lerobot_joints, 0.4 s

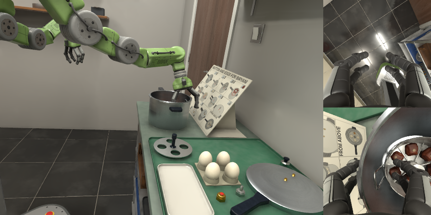R joints 2 38 18 36 121 109 5, 660 -312 82, 3 -40 -92, -74 61 -29, 74, tips 18 -45 146, 18 45 146, -18 45 146, -18 -45 146. L joints 33 -18 81 56 132 135 -154, 465 436 193, 19 7 -98, 33 -94 0, 40, tips 18 28 147, 18 -28 146, -18 -28 146, -18 28 146. Torso joints 787. Base. Camera -147 -869 409, 70 63 -33, 69 -72 10
{"right_j1.pos": 1.5, "right_j2.pos": 38.4, "right_j3.pos": 17.9, "right_j4.pos": 36.1, "right_j5.pos": 121.5, "right_j6.pos": 109.4, "right_j7.pos": 5.1, "right_grip.pos": 59, "right_thumb_x.pos": 18.4, "right_thumb_y.pos": -44.9, "right_thumb_z.pos": 146.3, "right_index_x.pos": 18.4, "right_index_y.pos": 45.0, "right_index_z.pos": 146.4, "right_middle_x.pos": -18.4, "right_middle_y.pos": 44.6, "right_middle_z.pos": 146.4, "right_ring_x.pos": -18.4, "right_ring_y.pos": -44.8, "right_ring_z.pos": 146.5, "left_j1.pos": 33.5, "left_j2.pos": -18.2, "left_j3.pos": 80.6, "left_j4.pos": 55.8, "left_j5.pos": 132.1, "left_j6.pos": 135.5, "left_j7.pos": -153.6, "left_grip.pos": 32, "left_thumb_x.pos": 18.4, "left_thumb_y.pos": 27.9, "left_thumb_z.pos": 146.6, "left_index_x.pos": 18.4, "left_index_y.pos": -27.9, "left_index_z.pos": 146.5, "left_middle_x.pos": -18.4, "left_middle_y.pos": -27.9, "left_middle_z.pos": 146.5, "left_ring_x.pos": -18.4, "left_ring_y.pos": 27.9, "left_ring_z.pos": 146.5, "t1.pos": 786.5, "forward.pos": 0.0, "left.pos": 0.0, "turn_left.pos": 0.0}

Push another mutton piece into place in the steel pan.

{"right_j1.pos": 2.8, "right_j2.pos": 37.9, "right_j3.pos": 20.0, "right_j4.pos": 36.8, "right_j5.pos": 120.1, "right_j6.pos": 114.4, "right_j7.pos": 6.0, "right_grip.pos": 59, "right_thumb_x.pos": 18.4, "right_thumb_y.pos": -45.0, "right_thumb_z.pos": 146.3, "right_index_x.pos": 18.4, "right_index_y.pos": 45.3, "right_index_z.pos": 146.4, "right_middle_x.pos": -18.4, "right_middle_y.pos": 45.6, "right_middle_z.pos": 146.9, "right_ring_x.pos": -18.4, "right_ring_y.pos": -44.5, "right_ring_z.pos": 146.5, "left_j1.pos": 33.4, "left_j2.pos": -18.2, "left_j3.pos": 80.6, "left_j4.pos": 55.8, "left_j5.pos": 132.1, "left_j6.pos": 135.5, "left_j7.pos": -153.6, "left_grip.pos": 32, "left_thumb_x.pos": 18.4, "left_thumb_y.pos": 28.1, "left_thumb_z.pos": 146.7, "left_index_x.pos": 18.4, "left_index_y.pos": -28.2, "left_index_z.pos": 146.5, "left_middle_x.pos": -18.4, "left_middle_y.pos": -28.2, "left_middle_z.pos": 146.5, "left_ring_x.pos": -18.4, "left_ring_y.pos": 28.2, "left_ring_z.pos": 146.5, "t1.pos": 786.5, "forward.pos": 0.0, "left.pos": 0.0, "turn_left.pos": 0.0}
